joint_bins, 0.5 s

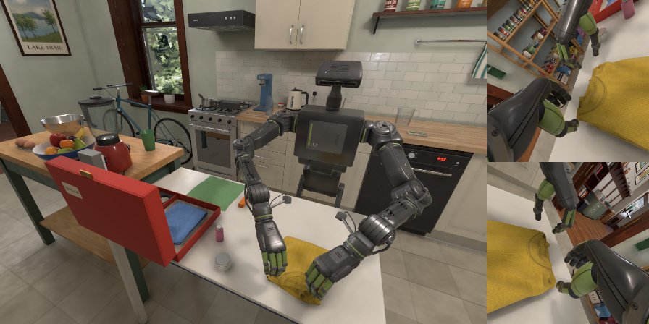R joints 78 19 -86 59 84 -37 -10, 667 -33 876, 15 8 -99, 67 72 16, 41, tips 15 19 125, 21 75 125, 4 75 125, -12 76 121, -28 78 109. L joints 63 23 -55 60 71 -53 -25, 668 106 871, 14 -7 -99, -67 73 -14, 42, tips 15 -19 124, 21 -75 125, 4 -75 125, -12 -76 122, -28 -77 109. Torso joints 394. Base. Camera 1129 85 1469, -80 -40 -45, -45 89 1

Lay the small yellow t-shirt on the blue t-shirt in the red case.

117 129 164 107 190 83 10 110 128 128 128 128 128 128 128 128 128 128 128 128 128 128 128 133 125 145 99 182 87 34 111 128 128 128 128 128 128 128 128 128 128 128 128 128 128 128 128 128 128 128
